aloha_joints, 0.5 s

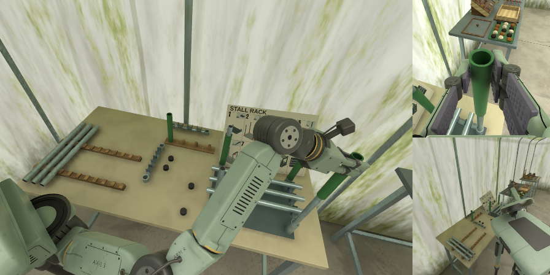R joints 74 109 -55 68 -125 75 34, 794 -488 432, 68 -62 -40, -67 -74 1, 25. Torso joints 568. Base. Camera 313 -408 781, 57 44 -70, 67 -74 9
[1.289, 1.901, -0.964, 1.182, -2.180, 1.303, 0.592, 0.21, 0.568, 0.000, 0.000, 0.000]

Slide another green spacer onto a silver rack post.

[1.378, 1.754, -1.024, 1.413, -2.265, 1.272, 0.720, 0.00, 0.568, 0.000, 0.000, 0.000]
